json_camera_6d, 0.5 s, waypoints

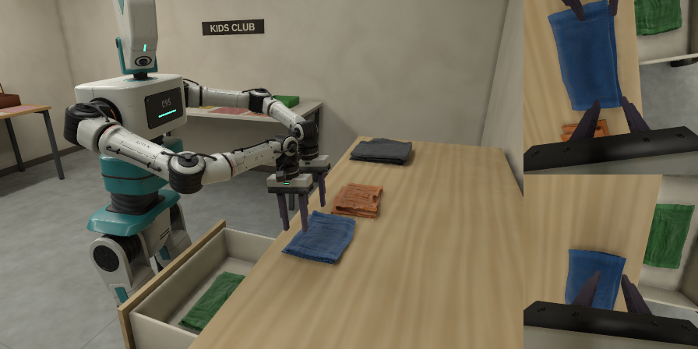R 104 160 1126, 15 94 30, -89 0 45, 50. L 185 97 1283, 15 94 30, -89 0 45, 50. Base. Camera 1436, -3 -93 -36
{"right": {"position": [0.104, 0.160, 1.126], "rotation": [-0.424, 0.336, -0.841, -0.893, -0.001, 0.450], "gripper": 0.050}, "left": {"position": [0.185, 0.097, 1.283], "rotation": [-0.422, 0.340, -0.841, -0.894, -0.002, 0.448], "gripper": 0.050}, "base": [0.000, 0.000, 0.000]}

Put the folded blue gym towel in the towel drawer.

{"right": {"position": [0.112, 0.196, 1.135], "rotation": [-0.425, 0.337, -0.840, -0.893, -0.001, 0.451], "gripper": 0.050}, "left": {"position": [0.196, 0.131, 1.293], "rotation": [-0.422, 0.340, -0.841, -0.893, 0.002, 0.449], "gripper": 0.051}, "base": [0.000, 0.000, 0.000]}
